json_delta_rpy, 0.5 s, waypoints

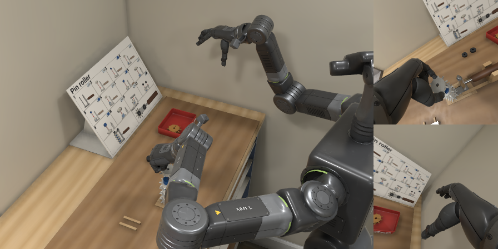R 597 -182 331, 38 -1 -92, 92 0 38, 96, tips 15 -12 123, 21 106 124, 4 106 125, -13 107 122, -28 104 102. L 456 230 165, 4 -15 -99, -96 -26 0, 23, tips 15 -20 124, 15 -71 125, 7 -45 63, -10 -42 56, -22 -42 51. Base. Camera -148 914 1100, 47 -61 -64, -78 -62 1

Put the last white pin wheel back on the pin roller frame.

{"right": {"position": {"x": -0.2, "y": 0.0, "z": 0.1}, "thumb": {"thumb_x": 0.0, "thumb_y": 0.1, "thumb_z": 0.0}, "index": {"index_x": 0.0, "index_y": -0.1, "index_z": 0.0}, "ring": {"ring_x": 0.0, "ring_y": -0.1, "ring_z": 0.0}}, "left": {"position": {"x": 0.0, "y": -0.3, "z": -12.0}, "grip": 0.08, "thumb": {"thumb_x": 2.0, "thumb_y": -26.5, "thumb_z": -6.9}, "index": {"index_x": 3.9, "index_y": 25.0, "index_z": -8.0}, "middle": {"middle_x": 0.0, "middle_y": -0.1, "middle_z": 0.0}, "ring": {"ring_x": -0.1, "ring_y": -0.2, "ring_z": -0.1}, "little": {"little_x": 0.4, "little_y": 0.0, "little_z": -0.1}}, "base": {"forward": -0.1, "left": 0.0, "turn_left": 0.0}}
